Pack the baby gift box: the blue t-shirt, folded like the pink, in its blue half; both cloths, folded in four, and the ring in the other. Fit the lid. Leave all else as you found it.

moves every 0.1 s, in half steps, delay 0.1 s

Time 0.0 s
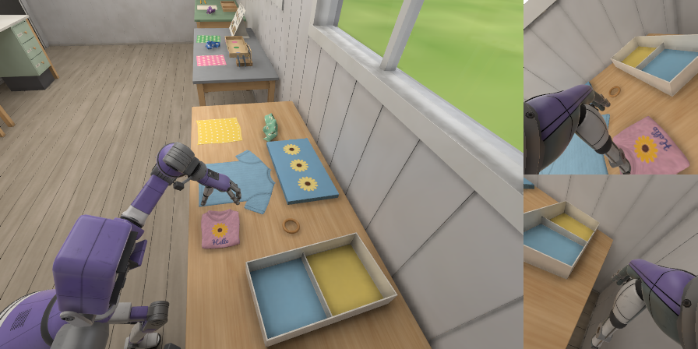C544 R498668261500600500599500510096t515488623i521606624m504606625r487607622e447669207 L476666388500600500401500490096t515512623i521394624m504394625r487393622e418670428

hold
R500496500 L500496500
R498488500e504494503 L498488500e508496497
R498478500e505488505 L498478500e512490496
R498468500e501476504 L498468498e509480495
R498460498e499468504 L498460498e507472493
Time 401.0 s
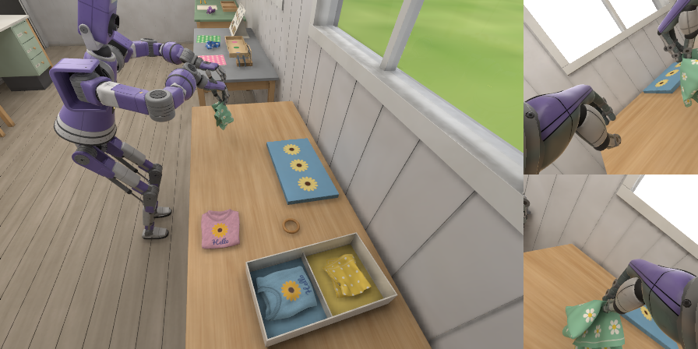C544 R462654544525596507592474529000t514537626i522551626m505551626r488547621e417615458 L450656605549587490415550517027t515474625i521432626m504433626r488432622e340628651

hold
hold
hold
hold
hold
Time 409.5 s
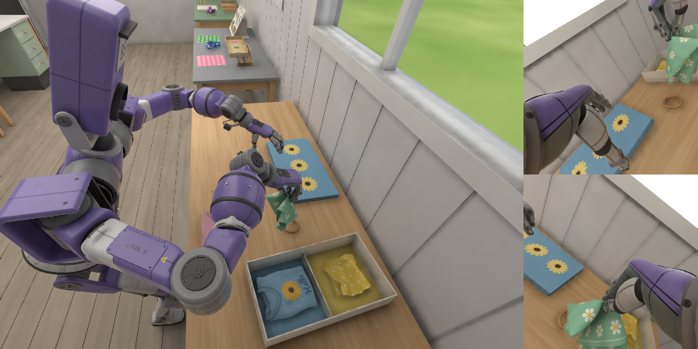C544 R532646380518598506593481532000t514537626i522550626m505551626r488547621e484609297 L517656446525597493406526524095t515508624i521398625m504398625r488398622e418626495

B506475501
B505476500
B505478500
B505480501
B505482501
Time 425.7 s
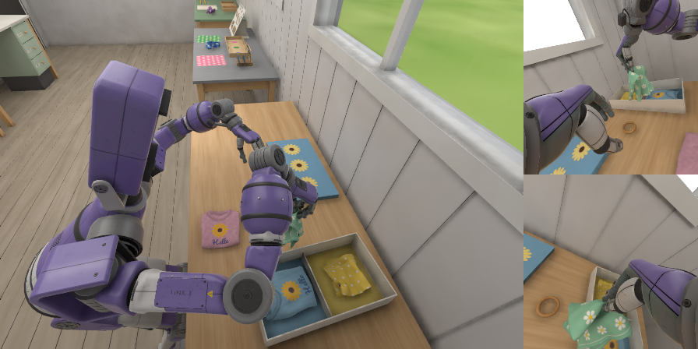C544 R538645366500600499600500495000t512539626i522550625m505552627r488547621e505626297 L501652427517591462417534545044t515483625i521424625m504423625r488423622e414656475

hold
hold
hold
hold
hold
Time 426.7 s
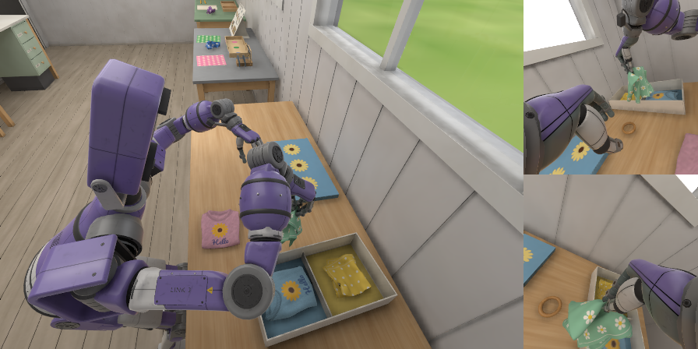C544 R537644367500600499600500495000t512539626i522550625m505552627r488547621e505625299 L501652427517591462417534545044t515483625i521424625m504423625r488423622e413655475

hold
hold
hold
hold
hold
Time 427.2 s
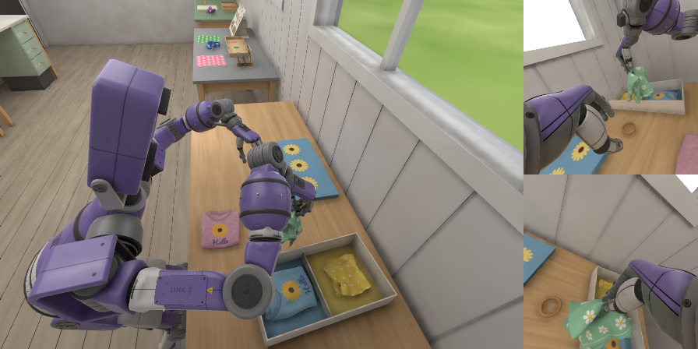C544 R537644367500600499600500495000t512539626i522550625m505552627r488547621e505625299 L501652427517591462417534545044t515483625i521424625m504423625r488423622e413655475

hold
hold
hold
hold
hold
hold
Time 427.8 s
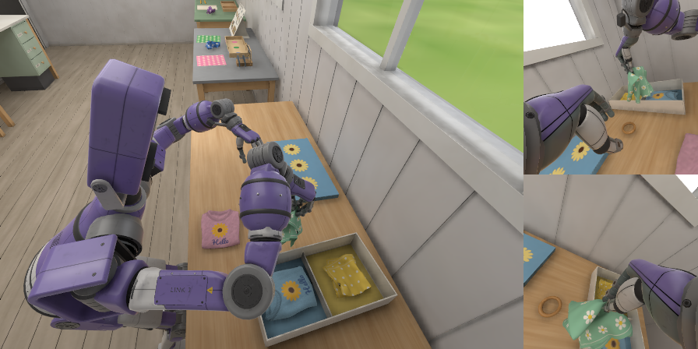C544 R537644367500600499600500495000t512539626i522550625m505552627r488547621e505625299 L501652427517591462417534545044t515483625i521424625m504423625r488423622e413655475

hold
hold
hold
hold
hold
hold
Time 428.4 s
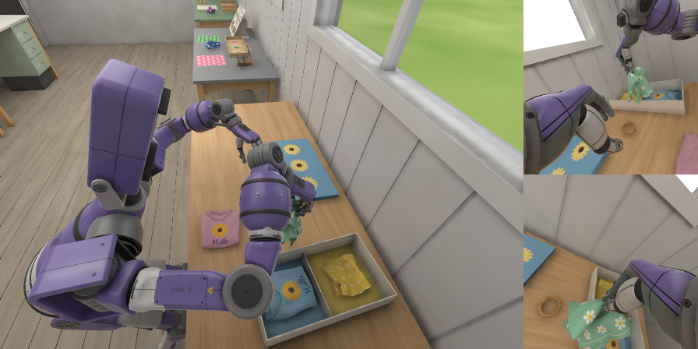C544 R537644367500600499600500495000t512539626i522550625m505552627r488547621e505625299 L501652427517591462417534545044t515483625i521424625m504423625r488423622e413655475

hold
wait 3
R502500500502502500500 L502500498500498500500t500498500i500501500m500502500r500502500
Re499488492 L505498495498494500500t500495499i500502500m500501500
R504500499502502500500 L507498491494490503500t501491499i500504500m500502500
R506500499502502500500e497488494 L509498489492488503500t500499500i500501500
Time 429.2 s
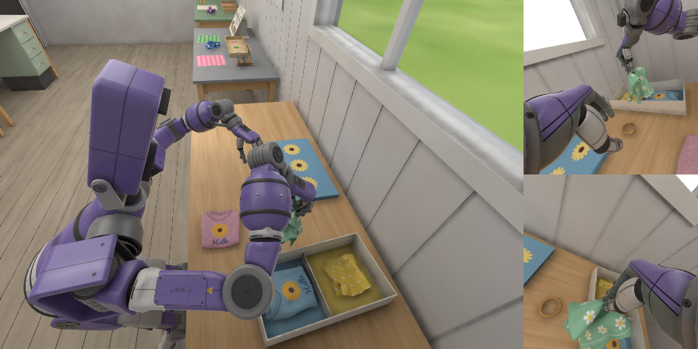C544 R538644367500600500600500494000t512539626i522550625m505552627r488547621e504624298 L501651426518591461416534543041t515481624i521425625m504424625r488425622e413655475

R510502501504504499500e497490492 L514496486490486501500t500503500
R512502500506504499500e497490492 L516496484488482502500
R512504500506504499500e497490492 L517496480486480504500t500502500
R512502500508504497500e499494492 L519494477486478504500
R514500502508506497500e497500496 L521492475486476504500
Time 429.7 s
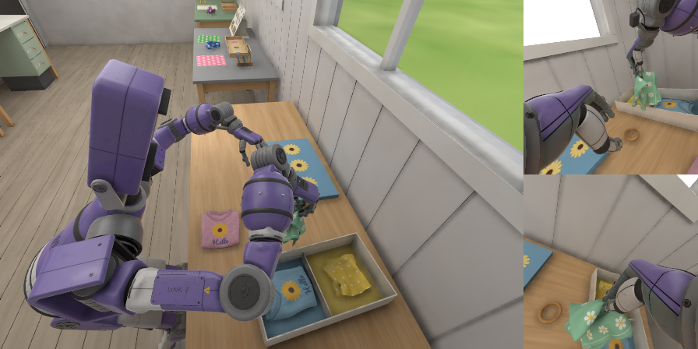C544 R540645367501600504600500491000t512539626i522549625m505552627r488547621e504621296 L505651422521587456410535527040t515481624i521426625m504426625r488425622e414655475

R514502502508506497500e499502496 L523492475484474504500
R514506502508506499500 L523496475484474504500
R512500502508506497500 L521492477484474504500
R512504500506506497500 L521494475484474504500
R514504500506504497500 L521496475484474504500
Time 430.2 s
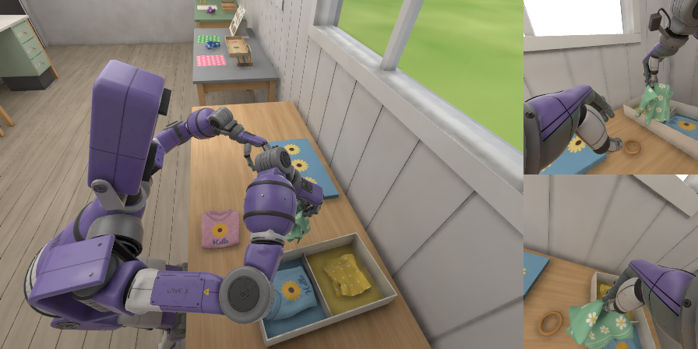C544 R544645368503599511599498486000t512539626i522549625m505552627r488547621e504622296 L511648415528582450406533501040t515481624i521426625m504426625r488425622e420657474

R516504500508504499500 L521496475484474504500
R514502502508506499500 L521494475484476504500
R514502502508506497500 L521494473484476504500
R512504502508506497500 L521494475484474504500
R514504500508506497500 L521494475484474504500
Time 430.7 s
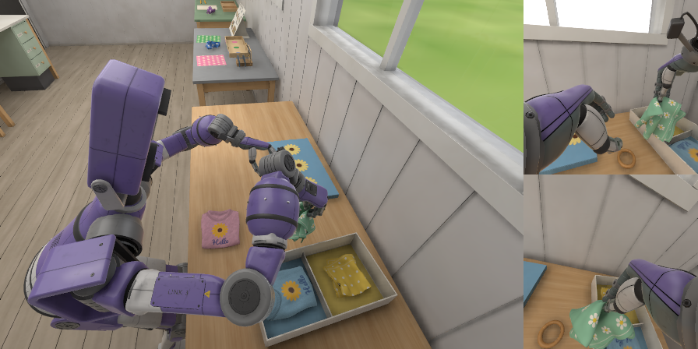C544 R548646369506598517598497481000t512539626i522549625m505552627r488547621e504623295 L517647408537576446407527475040t515481624i521426625m504426625r488425622e430662470

R514502502508506497500 L521494473484474504500
R514502502508504497500 L521494473484474504500
R512502502506504499500 L521494475484476504500
R512504500506506499500 L521494475486476504500
R512504502508506497500 L521494473486474504500
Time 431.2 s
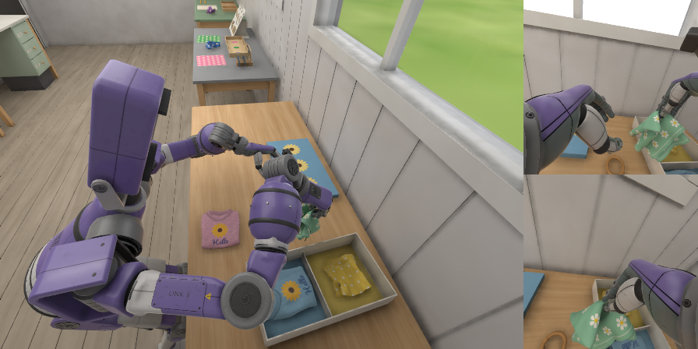C544 R552647369509597523597497476000t512539626i522549625m505552627r488547621e504625295 L523645401547569445415518450040t515481624i521426625m504426625r488425622e444665462

R514504500508506497500 L521494473486474504500
R514502500508504497500 L521494473484476504500
R512502502506504499500 L519496477486478504500
R510502503506504499500 L516496480488482504500
R508502503504504499500 L514496482490484503500
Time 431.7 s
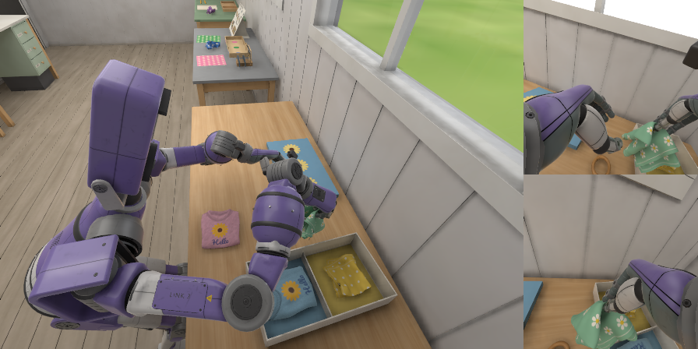C544 R555648370512595528596497472000t512539626i522549625m505552627r488547621e504627294 L529643395556564448428507431040t515481624i521426625m504426625r488425622e457666451

R508502499504504497500 L512496486492486503500
L509498489494490503500
R504500499502502500500 L505498493496494501500
R502500502 L503500496498496500500
hold
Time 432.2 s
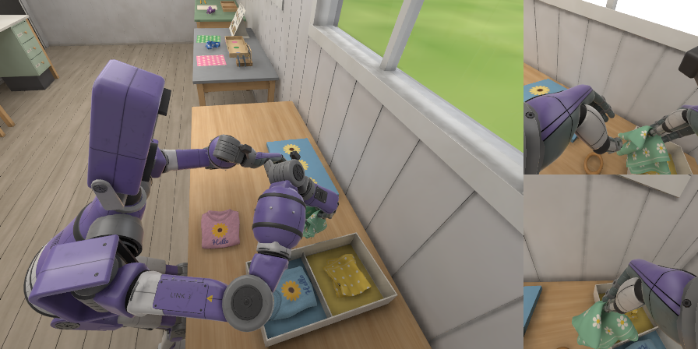C544 R557648370513594531595497469000t512539626i522549625m505552627r488547621e504628294 L531642391561562450436500423040t515481624i521426625m504426625r488425622e463666445

L500500500
hold
hold
hold
hold
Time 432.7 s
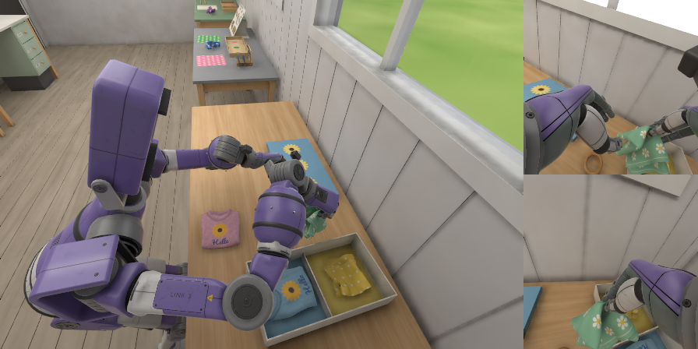C544 R557648370513594531595497469000t512539626i522549625m505552627r488547621e504628295 L532642391561562450437500422040t515481624i521426625m504426625r488425622e464665445

hold
hold
hold
hold
hold
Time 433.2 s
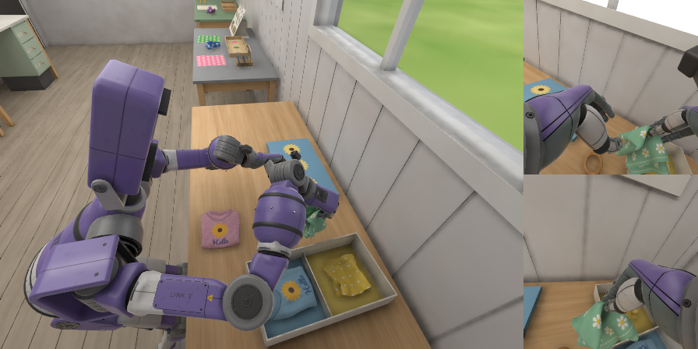C544 R557648370513594531595497469000t512539626i522549625m505552627r488547621e504628295 L532642391561562450437500422040t515481624i521426625m504426625r488425622e464665445

hold
hold
hold
hold
hold
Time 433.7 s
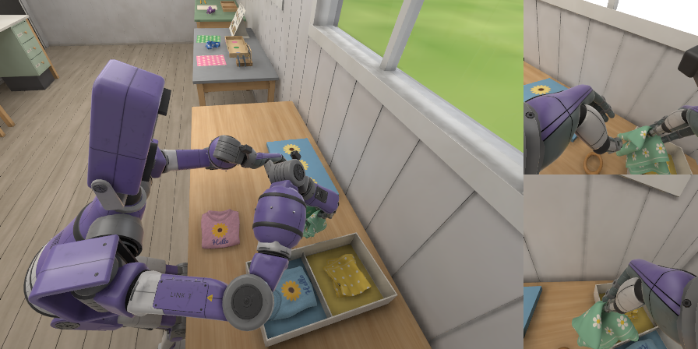C544 R557648370513594531595497469000t512539626i522549625m505552627r488547621e504628295 L532642391561562450437500422040t515481624i521426625m504426625r488425622e464665445

hold
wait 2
L503502492500498498500t500499500i500501500m500502500r500501500
L506504481500494498500t500496500i500502500m500501500
L512510468498488498500t500499500i500501500m500501500e522496471
L517514459498486498500t500495500i500503500m500501500
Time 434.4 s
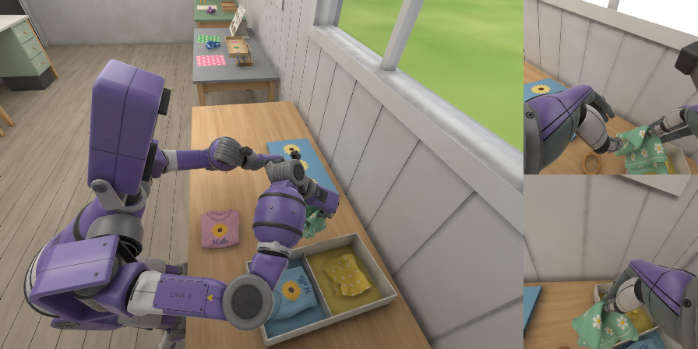C544 R557648370513594531595497469000t512539626i522549625m505552627r488547621e504628295 L532643389562561451438500421037t515479624i521427625m504427625r488426622e465666443

L519516459500484498500t500501500i500499500
L521518461499484496500i500499500
L526522466497486496500i500499500
L530526470m500499500
L533528477500496500500
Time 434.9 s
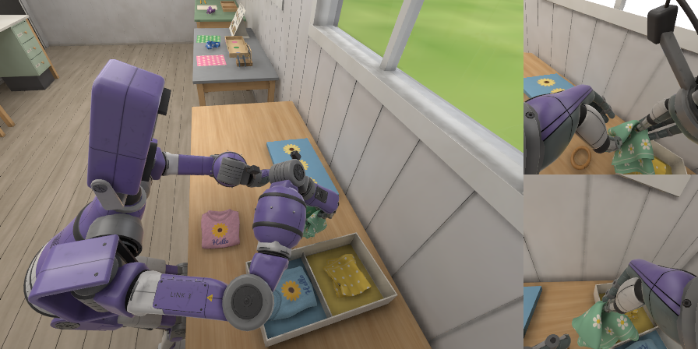C544 R557648370513594531595497469000t512539626i522549625m505552627r488547621e504628295 L538647380570559460450500414036t515479624i521427625m504428625r488426622e471666432

L532528482
L527524488
L519516493
L510508497e500498502
hold
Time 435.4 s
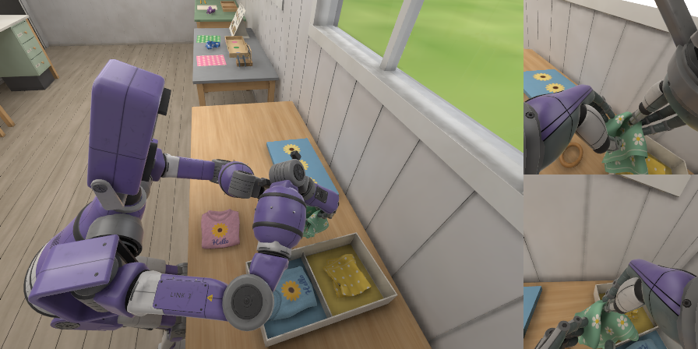C544 R557648370513594531595497469000t512539626i522549625m505552627r488547621e504628295 L545654375571559461451500413037t515479624i521427625m504427625r488426622e472669427

hold
hold
hold
hold
hold
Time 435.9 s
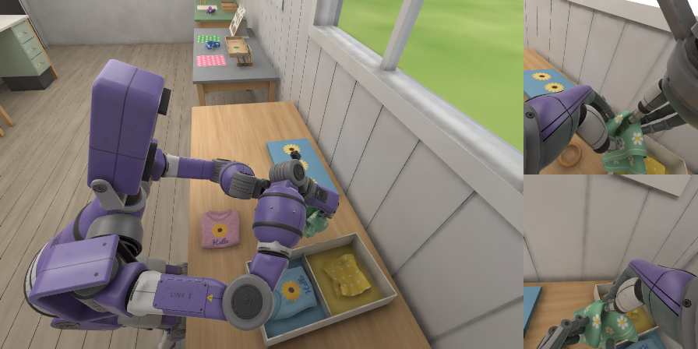C544 R557648370513594531595497469000t512539626i522549625m505552627r488547621e504628295 L546654375571559461451500413037t515479624i521427625m504427625r488426622e472668428

hold
hold
hold
hold
hold
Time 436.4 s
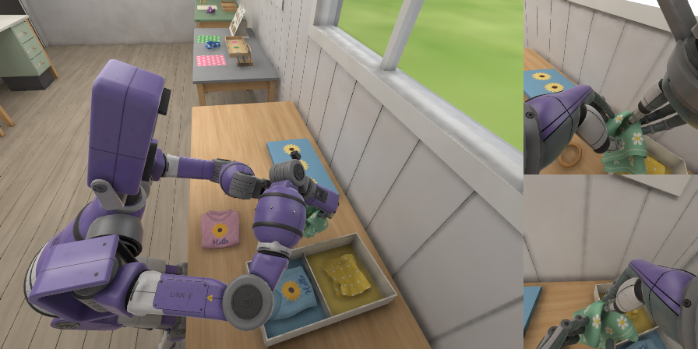C544 R557648370513594531595497469000t512539626i522549625m505552627r488547621e504628295 L546654375571559461451500413037t515479624i521427625m504427625r488426622e472668428

hold
hold
hold
L502500500t500496500i500504500m500504500r500505500
L504502499i500505500m500505500r500506500
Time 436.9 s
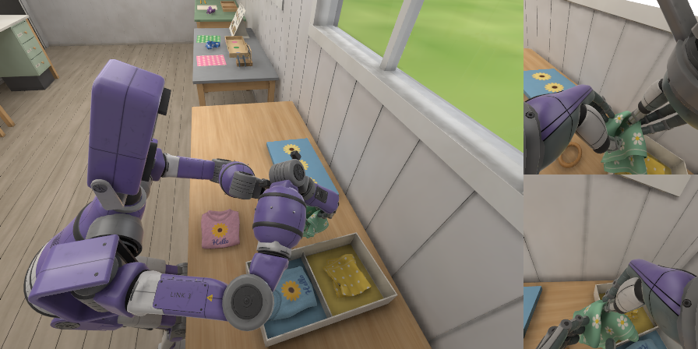C544 R557648370513594531595497469000t512539626i522549625m505552627r488547621e504628295 L546654375571559461451500413037t515479624i521427625m504427625r488426622e472668428

L504502497t500496500i500505500m500505500r500506499
L502502498t500496500i500505500m500505500r500506499
Li500505500m500505500r500506500
Lt500497500i500505500m500505500
Lt500496500i500505500m500505500r500505500
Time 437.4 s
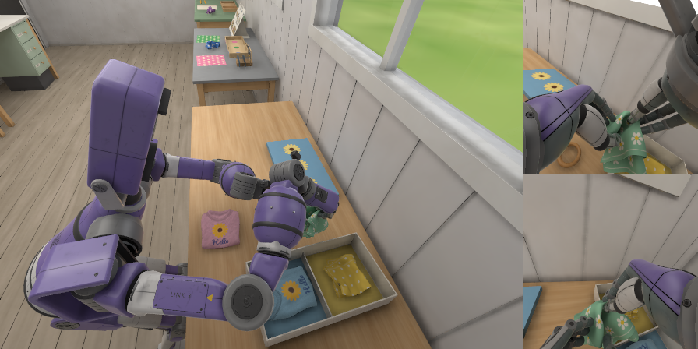C544 R557648370513594531595497469000t512539626i522549625m505552627r488547621e504628295 L546654375571559461451500413021t515473624i521437625m504436625r488437622e472668428

Lt500496500i500505500m500505500r500505500
Lt500496500i500505500m500505500r500505500
Lt500496500i500505500m500505500r500505500
Lt500496500i500505500m500505500r500505500
Lt500496500i500506500m500505500r500505500
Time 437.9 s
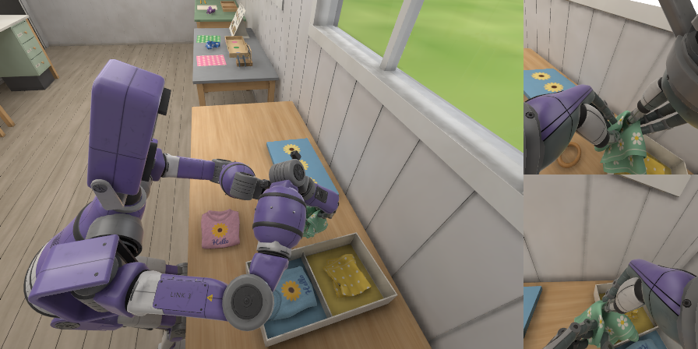C544 R557648370513594531595497469000t512539626i522549625m505552627r488547621e504628295 L546654375571559461451500413009t515467624i521443626m504443625r488444622e472668428

Lt500496500i500506500m500505500r500505500
Lt499495500i500506499m500505500r500505500
Lt500495500i500507498m500505500r500505500
Lt500494499m500505499
Lt500492498m500502499
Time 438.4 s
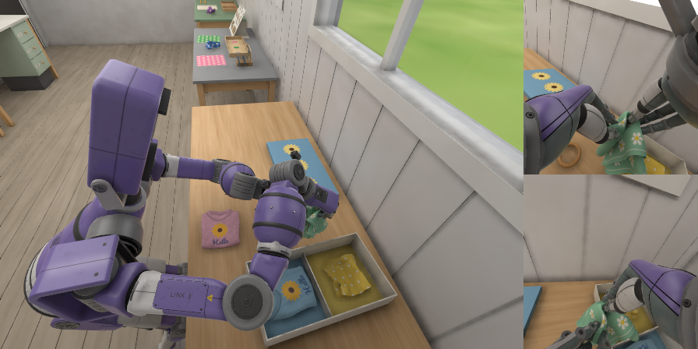C544 R557648370513594531595497469000t512539626i522549625m505552627r488547621e504628295 L546654375571559461451500413001t515465625i522448626m504450626r488452622e472668428

Lt501480493i498512495m500505497
Lt503469487i497519492m501508495
Lt503466484i497521491m501510495
hold
Lt503466484i497521490
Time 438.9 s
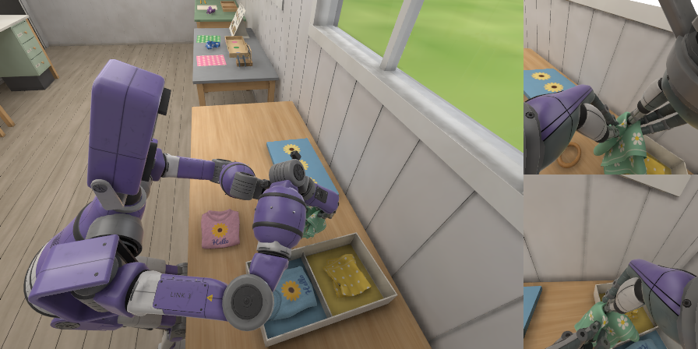C544 R557648370513594531595497469000t512539626i522549625m505552627r488547621e504628295 L546654375571559461451500413000t516463625i522449626m504452625r488453622e472668428

Lm501509495
hold
hold
hold
hold
hold
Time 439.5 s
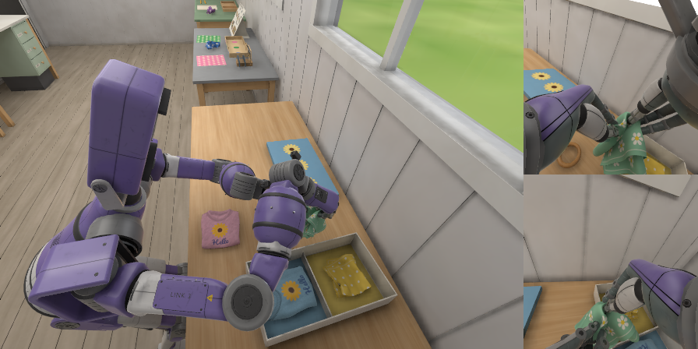C544 R557648370513594531595497469000t512539626i522549625m505552627r488547621e504628295 L546654375571559461451500413000t516461625i521448626m502453625r488453622e472668428

hold
R500500498500498500500 L500500498500502500500
R501500496502494500500 L502500498500506502500
R503500494502492498500 L504498497502508502500
R503500492500490498500 L504498497502508502500
R505498489500486498500 L503496496504510501500
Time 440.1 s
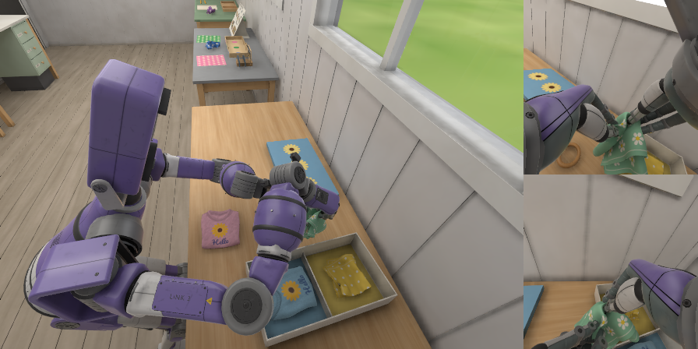C544 R557648369513594532596496472000t512539626i522549625m505552627r488547621e504629293 L547654374569560459448501414000t516461625i521448626m502453625r488453622e472668428

R504500487502484498500 L505496495504514501500
R506500483504480497500 L505496493504516503500
R506500481502478500500 L507496493504518503500
R508500481502476500500e492504467 L509494493506520503500
R508500481504476497500e489504461 L509496493506522503500
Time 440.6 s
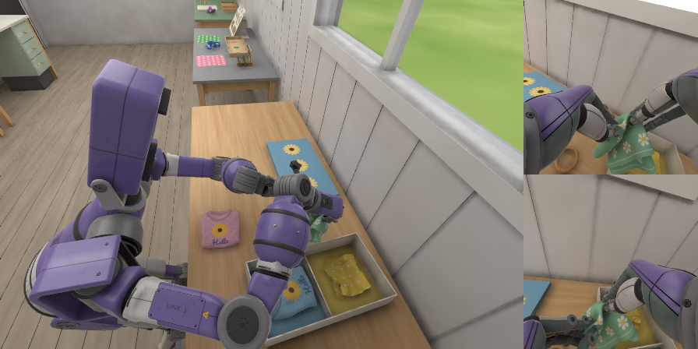C544 R558648366509593535599495488000t512539626i522549625m505552627r488547621e503631286 L548653372562563453438503422000t516461625i521448626m502453625r488453622e472666430

R507500479504474497500 L509494493506522503500
R507500479504474497500 L511494492506520501500
R508500481504474497500 L513494492506520501500
R508502481502474498500 L511494491506522501500e502482512
R509500479502474498500 L511494491508522501500
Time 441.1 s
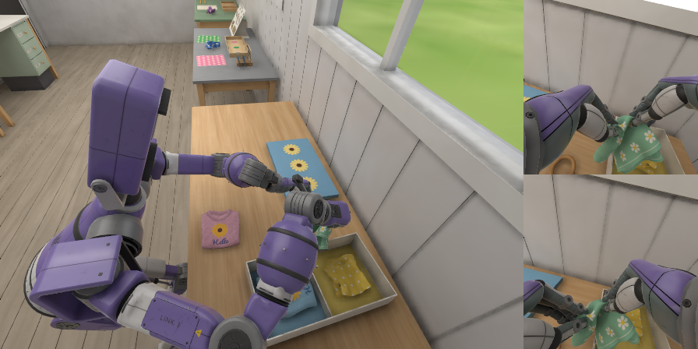C544 R560648361502592539599493511000t512539626i522549625m505552627r488547621e500633277 L550652370551567446424505435000t516461625i521448626m502453625r488453622e472664432

R507500479504476497500 L513494492508522501500
R508500481504476499500 L513496492506520501500
R508500481504474499500 L513494492506520501500
R508500481504474499500 L513494492506520499500
R507500479504474497500 L515494490506522499500
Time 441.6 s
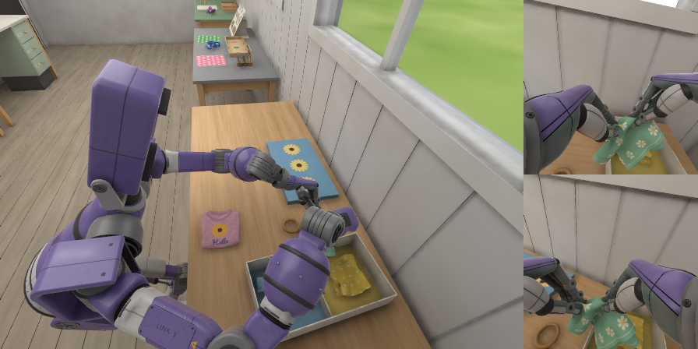C544 R562648356495591540594491534000t512539626i522549625m505552627r488547621e498636273 L553651368539572442413508452000t516461625i521448626m502453625r488453622e473660434

R507500479504474497500 L515494490508522499500
R508502481504476499500 L515494490508520499500
R508500481504476499500 L515496490506518499500
R508500483502476500500 L515496490506518499500
R508500483502480500500 L513494492506516499500
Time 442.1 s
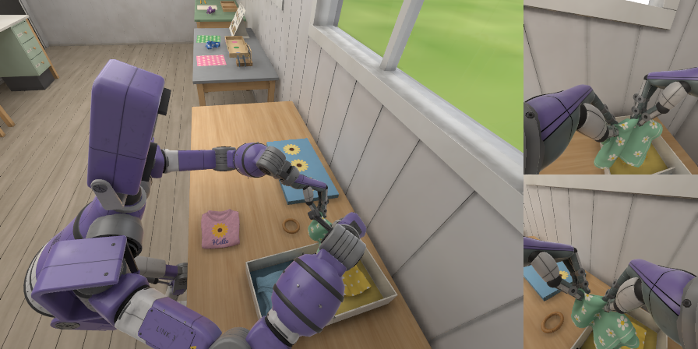C544 R563648350485590541582487556000t512539626i522549625m505552626r488547621e498638273 L557650364527576441405512471000t516461625i521448626m502453625r488453622e476655433

R506502485502482500500 L511496494504514499500
R504500487502484500500 L510496497504512499500
R505500489500488500500 L508496499504510499500
R505500489500492500500 L506498499504506499500
R503500490500494500500 L504500499502504500500
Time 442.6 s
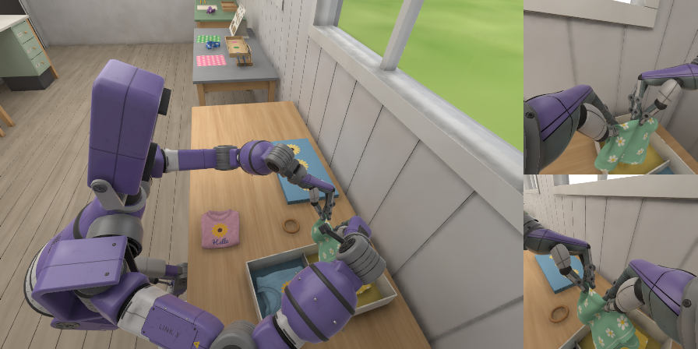C544 R564648348480589541573486566000t512539626i522550625m505552627r488547621e499638276 L559649362521578441402513483000t516461625i521448626m502453625r488453622e477653431

hold
L503500506
Li498523489
hold
hold
